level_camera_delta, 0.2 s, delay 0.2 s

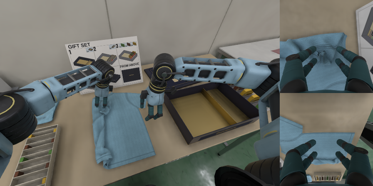R 37 423 295, -17 98 -5, 30 0 -96, 51, tips 18 -33 131, 19 33 131, -19 33 131, -19 -33 131. L -210 491 414, -28 96 8, -12 -12 99, 50, tips 19 33 131, 19 -33 131, -19 -33 132, -19 33 131. Base. Head -17 46. Camera 553, 0 72 69, 100 0 0

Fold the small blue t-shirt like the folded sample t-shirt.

R500500500500500500501t500500500i500500500m500500500r500499500 L480453472495509487501t500500500i500500500m500500500r500500500 B500500500
